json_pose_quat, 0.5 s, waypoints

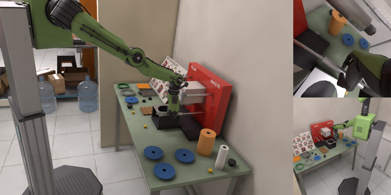R 574 -343 128, 10 43 -90, -42 -80 -43, 7, tips 18 32 106, 19 62 108, 7 45 62, -10 43 56. Base. Camera -265 -1085 775, 59 68 -44, 78 -62 8
{"arm": {"position": [0.574, -0.343, 0.128], "rotation": [0.228, -0.948, 0.221, -0.001], "gripper": 0.007, "thumb": [0.018, 0.032, 0.106], "index": [0.019, 0.062, 0.108], "middle": [0.007, 0.045, 0.062], "ring": [-0.010, 0.043, 0.056]}, "base": [0.000, 0.000, 0.000]}

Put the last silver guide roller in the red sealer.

{"arm": {"position": [0.571, -0.345, 0.120], "rotation": [0.211, -0.957, 0.196, -0.036], "gripper": 0.000, "thumb": [0.019, 0.043, 0.101], "index": [0.020, 0.052, 0.103]}}
